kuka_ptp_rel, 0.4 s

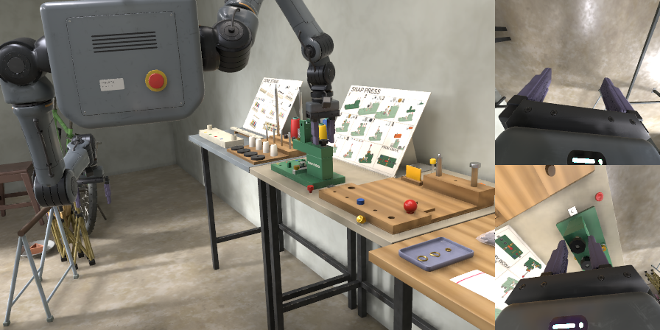R joints 140 22 122 128 24 11 127, 216 -547 949, 1 -1 -100, 0 100 -1, 40. L joints 7 0 -4 95 3 -102 2, 469 220 759, 0 0 -100, 0 100 0, 94. Torso joints 416. Base. Camera -1126 -71 1268, 95 -16 -26, -19 -98 -7

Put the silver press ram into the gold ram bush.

R: PTP_REL {A1 1.50, A2 -1.46, A3 -1.39, A4 0.66, A5 0.28, A6 1.54, A7 0.72}
